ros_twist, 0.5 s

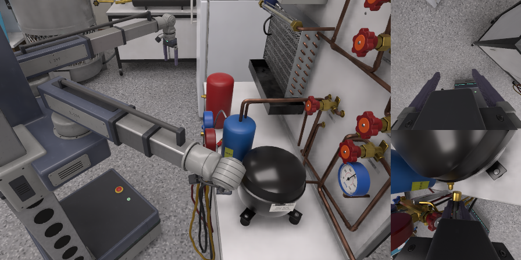R 255 -648 116, 41 36 -84, -65 -54 -54, 16. L 793 169 79, 0 0 -100, 0 -100 0, 80. Camera -166 -932 763, 56 52 -65, 69 -73 0

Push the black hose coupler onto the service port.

right_twist: {linear: {x: 0.012, y: 0.008, z: 0.012}, angular: {x: 0.04, y: -0.09, z: 0.13}}
right_gripper: {position: 0.000}
left_twist: {linear: {x: 0.000, y: 0.000, z: 0.000}, angular: {x: 0.00, y: 0.00, z: 0.00}}
left_gripper: {position: 0.080}
